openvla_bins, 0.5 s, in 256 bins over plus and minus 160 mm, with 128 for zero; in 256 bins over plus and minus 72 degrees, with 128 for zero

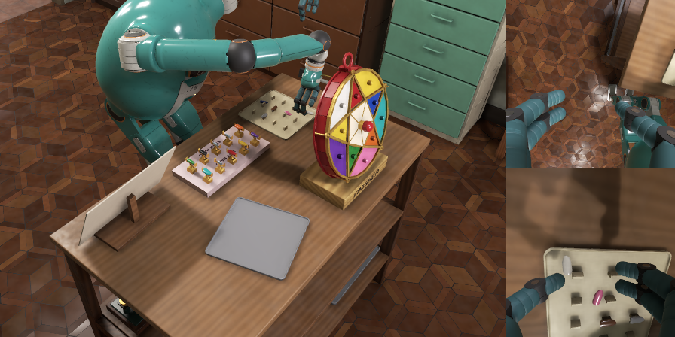R 178 -201 1754, -11 82 56, -51 43 -74, 56, tips 0 -38 136, 12 36 137, -12 36 137. L 195 -565 1891, -2 73 68, -48 59 -65, 60, tips 0 39 145, 12 -38 146, -12 -38 146. Base. Camera 1090, 2 -73 -68

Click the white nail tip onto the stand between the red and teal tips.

132 127 133 129 174 168 58 128 135 126 128 120 128 128 119 128 128 128 128 128 128 128 121 128 128 128 128 128 128 128 128 128 128 128 128
